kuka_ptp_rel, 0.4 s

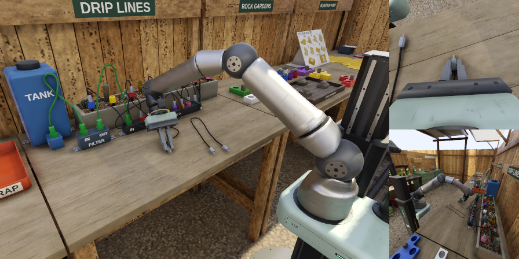R joints 72 48 1 72 20 94 28, 274 -469 16, 16 62 -77, 97 -24 0, 12. Torso joints 382. Camera 695 148 495, -58 -66 -48, -75 66 2

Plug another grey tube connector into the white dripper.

PTP_REL {A1 1.04, A2 -3.93, A3 -1.46, A4 -2.15, A5 -2.45, A6 1.81, A7 -1.46}
GRIP(0.2)
